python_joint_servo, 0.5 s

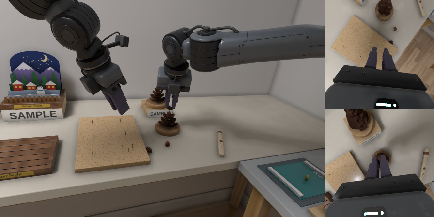R joints 13 8 -60 83 30 -77 -130, 429 -28 97, 35 -13 -93, -34 -94 0, 11. L joints 44 55 -95 110 -25 -24 -126, 342 148 134, 20 -42 -88, -90 -43 0, 19. Torso joints 640. Base. Camera -144 221 354, 85 -33 -41, -32 -94 10
right.servo_j([0.225, 0.140, -1.053, 1.445, 0.528, -1.339, -2.268])
right.gripper.move(0.011)
left.servo_j([0.775, 0.961, -1.664, 1.928, -0.445, -0.424, -2.194])
left.gripper.move(0.019)
torso.move(0.640)
base.move(0.000, 0.000, 0.000)

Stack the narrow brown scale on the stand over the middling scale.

right.servo_j([0.207, 0.125, -1.027, 1.402, 0.500, -1.287, -2.258])
right.gripper.move(0.026)
